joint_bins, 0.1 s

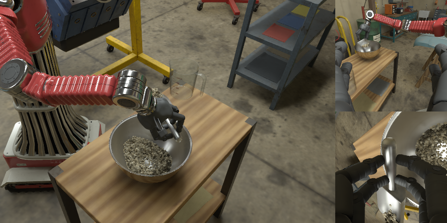R joints 64 64 -32 56 -95 81 -35, 609 -627 187, 50 24 -83, -81 -23 -55, 13, tips 18 -15 144, 18 13 144, -18 12 144, -18 -10 143. L joints 60 20 -17 91 -61 86 -132, 499 43 416, -26 -96 -7, -97 26 0, 126, tips 18 74 147, 18 -74 147, -18 -74 147, -18 74 147. Torso joints 389. Camera 513 -1221 828, 10 72 -69, 100 -8 6

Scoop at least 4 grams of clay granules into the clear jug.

131 123 125 132 123 127 137 0 128 128 128 128 128 128 128 128 128 128 128 128 128 128 128 128 128 128 128 255 128 128 128 128 128 128 128 128 128 128 128 128 128
